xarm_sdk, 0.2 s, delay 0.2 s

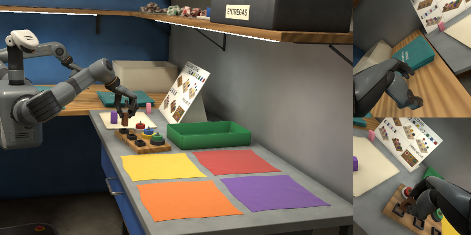R 439 -261 104, 1 1 -100, 100 0 1, 15, tips 16 31 123, 25 62 125, 6 62 125, -13 42 56. L 420 398 103, 1 0 -100, -100 -5 -1, 65, tips 17 -6 124, 27 -87 124, 6 -88 124, -13 -40 67. Base. Camera -193 -1966 549, 44 86 -24, 89 -44 5
right.set_servo_cartesian([439.4, -260.6, 103.5, 179.4, -0.3, 90.1])
right.set_gripper_position(132)
right.move_thumb(16.3, 31.1, 123.5)
right.move_index(24.9, 62.4, 124.6)
right.move_middle(5.6, 62.4, 124.6)
right.move_ring(-13.5, 42.0, 56.4)
left.set_servo_cartesian([420.4, 397.7, 103.2, -179.5, 0.1, -87.2])
left.set_gripper_position(572)
left.move_thumb(17.2, -6.2, 123.5)
left.move_index(27.2, -86.9, 124.5)
left.move_middle(5.6, -87.6, 124.5)
left.move_ring(-13.1, -40.3, 66.9)
base.move(0.0, 0.0, 0.0)

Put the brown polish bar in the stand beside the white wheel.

right.set_servo_cartesian([439.8, -260.6, 98.1, 179.5, -0.1, 90.2])
right.set_gripper_position(0)
right.move_thumb(18.5, 47.5, 118.6)
right.move_index(23.9, 53.7, 122.0)
right.move_middle(5.6, 54.6, 121.7)
right.move_ring(-13.4, 42.1, 56.4)
left.set_servo_cartesian([420.6, 398.3, 102.8, -179.5, 0.1, -87.2])
left.set_gripper_position(567)
left.move_thumb(17.1, -6.3, 123.5)
left.move_index(27.6, -87.0, 124.5)
left.move_middle(5.6, -87.8, 124.5)
left.move_ring(-13.2, -39.9, 66.8)
